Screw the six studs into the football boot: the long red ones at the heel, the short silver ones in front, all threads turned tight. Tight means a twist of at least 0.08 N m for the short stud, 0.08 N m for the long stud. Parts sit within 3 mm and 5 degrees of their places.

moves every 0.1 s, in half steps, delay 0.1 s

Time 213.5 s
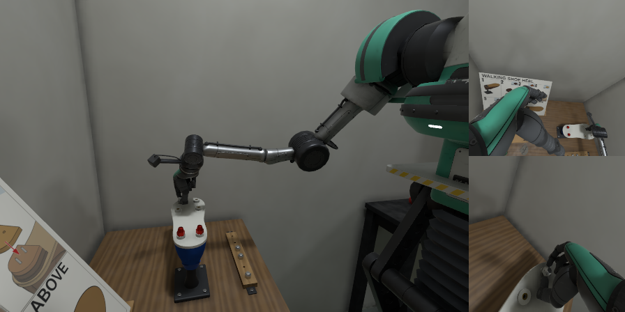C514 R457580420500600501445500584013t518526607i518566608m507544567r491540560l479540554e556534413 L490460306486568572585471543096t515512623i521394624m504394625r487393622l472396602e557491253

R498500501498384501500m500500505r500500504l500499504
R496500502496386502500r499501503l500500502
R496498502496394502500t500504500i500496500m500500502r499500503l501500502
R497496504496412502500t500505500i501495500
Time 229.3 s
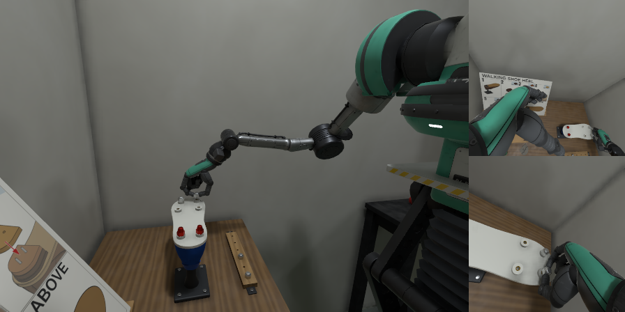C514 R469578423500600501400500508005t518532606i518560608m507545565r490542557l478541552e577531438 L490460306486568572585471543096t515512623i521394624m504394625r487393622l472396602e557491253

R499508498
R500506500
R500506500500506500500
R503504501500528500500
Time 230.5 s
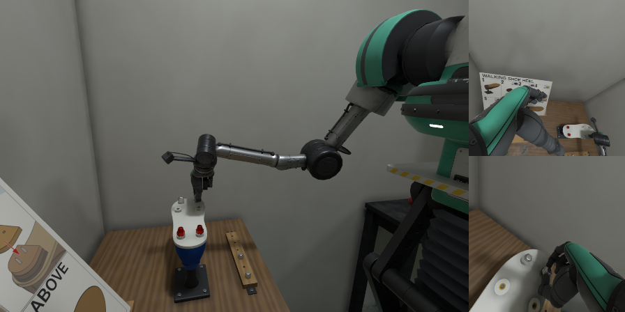C514 R469579423499600501484499599005t518532606i518560608m507545565r490542557l478541552e562539408 L490460305486568572585471543096t515512623i521394624m504394625r487393622l472396602e557491253

R499500498502614499500
R499500498502596499500
R499500498499570498500
R500500500499538498500
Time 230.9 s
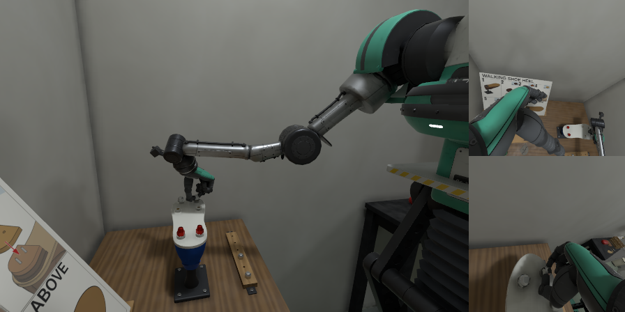C514 R469579423499600502556499583005t518532606i518561608m507545565r490542557l478541552e542526397 L490460306486568572585471543096t515512623i521394624m504394625r487393622l472396602e557491253

R500500500500514500500
hold
hold
Rt500501499i501496498
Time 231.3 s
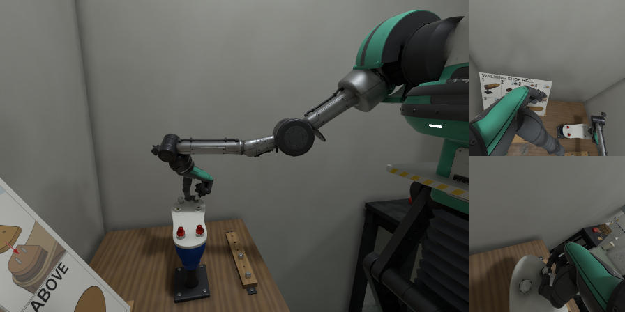C514 R469579423499600502565499576005t518532606i518560608m507545565r490542557l478541552e537520396 L490460306486568572585471543096t515512623i521394624m504394625r487393622l472396602e557491253

R500500500500494500500t500501500i500499500
R500500500500474500500t500499500i500501500
R501500502497450499500t500498500
R502500504497422499500t500497500i500502500
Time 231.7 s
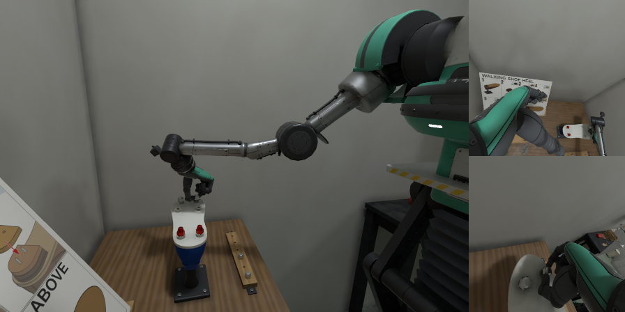C514 R469579423499600502554499584006t518532606i518562608m507545565r490542557l478541552e539523396 L490460306486568572585471543096t515512623i521394624m504394625r487393622l472396602e557491253

R501500502500400500500t500497500i500502500
R501500502501390502500t499496500i499504499
R503500501500390500500t499496500e592542574
R501500502500390500500t499499500m500499504r500500502l500499502
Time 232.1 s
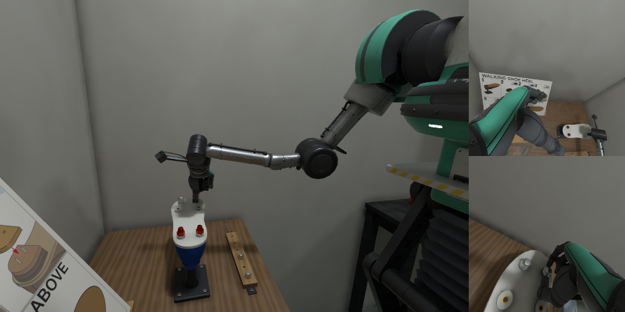C514 R469579423500600501483499599012t517528606i518565608m507545565r490542557l478541552e557537404 L490460306486568572585471543096t515512623i521394624m504394625r487393622l472396602e557491253

R498500501498390501500i500501500m500499506r500500504l500499504
R499500503498390501500t500501500m500500506r500499503l500499503
R499498503498392501500t500502500i500499500m499500506r500499507l501499506e549476596
R499498503498410501500i500498500r500499505l501499504
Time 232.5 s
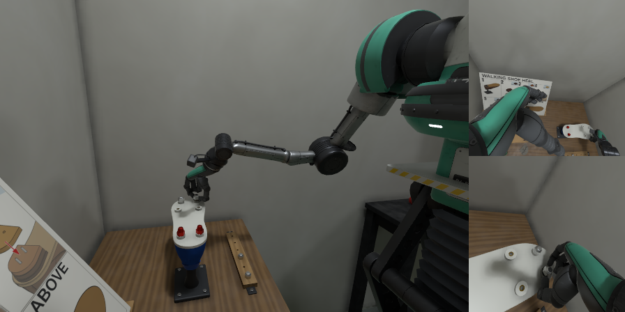C514 R469580423501600502416500555013t517527606i517566607m507544571r490541561l478540555e573539421 L490460306486568572585471543096t515512623i521394624m504394625r487393622l472396602e557491253

R497496504496434502500
R497498504496464502500t501504500i501496500l500500501
Ri501496500
Ri500495500
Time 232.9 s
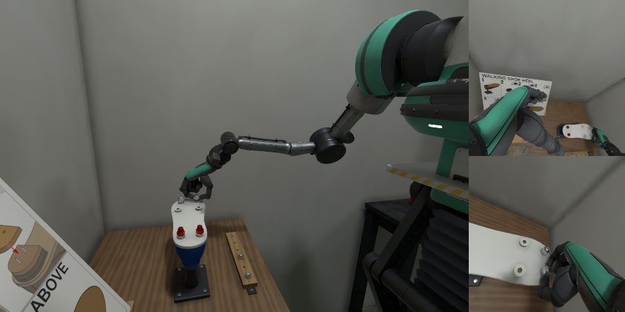C514 R469579423500600502401500516008t517530606i518564607m506544574r490540566l479539559e577534434 L490460306486568572585471543096t515512623i521394624m504394625r487393622l472396602e557491253

R501500502500506500500t500502500i500495500
R501500502500526500500i499500500
R502500499500550500500t500500499i501498499
R502500499500578500500t500503498i501495497m500500497r500500497l500500498
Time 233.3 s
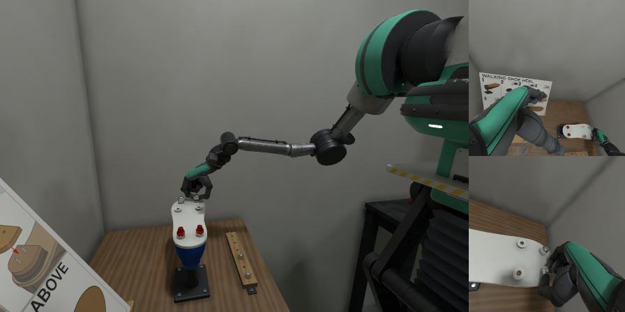C514 R469579423500600501404500529006t518532606i518562608m506544574r490540566l479539559e577535433 L490460306486568572585471543096t515512623i521394624m504394625r487393622l472396602e557491253

R502500499500600500500t501505497i502492496l501500497
R501500497500610500500r500500497
R500498496502612499500t500507497i501492496m500500497r500500497l501501497e428498412
R500498496502612499500m501500497r500500497
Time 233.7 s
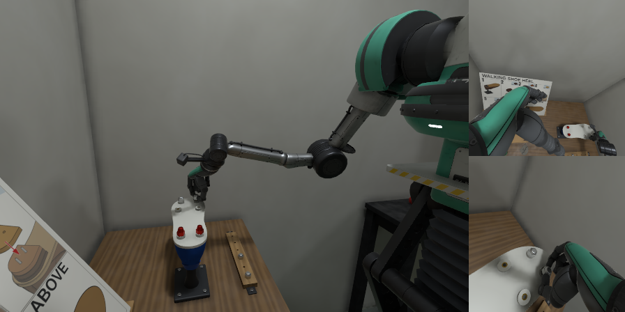C514 R469580423500600500448500586005t518532606i519561607m506544571r490540563l479539557e569540416 L490460306486568572585471543096t515512623i521394624m504394625r487393622l472396602e557491253

R498498496502612499500l500500498
R498498496502612499500m500500497r500500497l500500498
R496498497502608499500m500500497l500500498
R496498497502590499500
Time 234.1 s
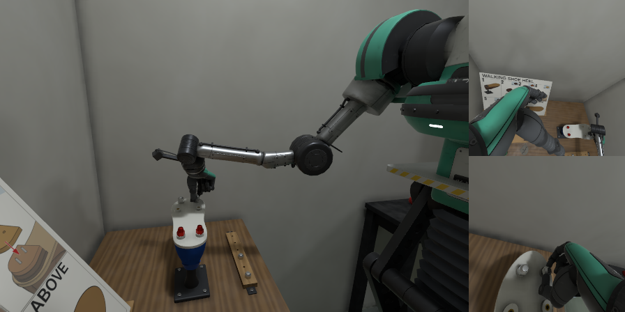C514 R469579423499600501528499596005t517533606i518561608m506544567r490540559l479540554e551533400 L490460306486568572585471543096t515512623i521394624m504394625r487393622l472396602e557491253

R497498499500568500500t501505498i501494497r500501499l500500499
R497498499500538500500t500502499i500498499m500500501r500501500l500500501
R498498501499508498500t500499500i500501500r500500501
R498498501499476498500t500498500
